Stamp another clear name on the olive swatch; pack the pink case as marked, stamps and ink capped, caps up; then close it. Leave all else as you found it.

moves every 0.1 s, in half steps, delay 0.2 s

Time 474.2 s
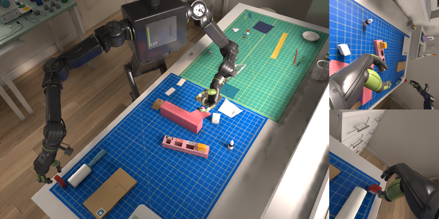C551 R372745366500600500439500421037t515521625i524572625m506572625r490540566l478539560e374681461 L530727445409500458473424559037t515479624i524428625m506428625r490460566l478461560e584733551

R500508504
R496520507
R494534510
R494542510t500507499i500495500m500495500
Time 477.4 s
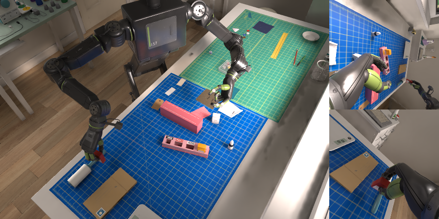C551 R421737386500600500450500414016t515531624i524562625m506562625r490543556l478542551e375681459 L547726451410500457472424558037t515479624i524428625m506428625r490460566l478461560e590727560

R600498537500492500500
R600498537500492500500
R600496537500492500500
R601496536501492498500
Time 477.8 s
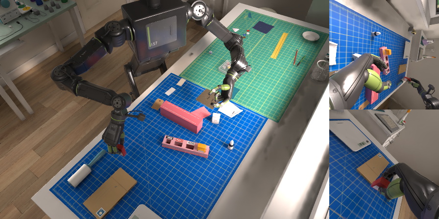C551 R443737393500600500455500411016t515531624i524562625m506562625r490543556l478542551e384684451 L547726451410500457472424558037t515479624i524428625m506428625r490460566l478461560e590727560

R601498536501492498500
R600498537500492500500
R600498537500492500500
R600498537500492500500e585500470
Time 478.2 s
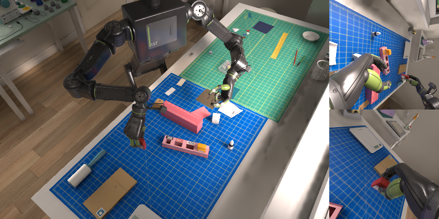C551 R468737402501600500461500408016t515531624i524562625m506562625r490543556l478542551e402689441 L547726451410500457472424558037t515479624i524428625m506428625r490460566l478461560e590727560

R600498537500492500500e590476470
R599498536501492498500e594468475
R595502535501494498500e595470482
R584522530500494500500e583492491
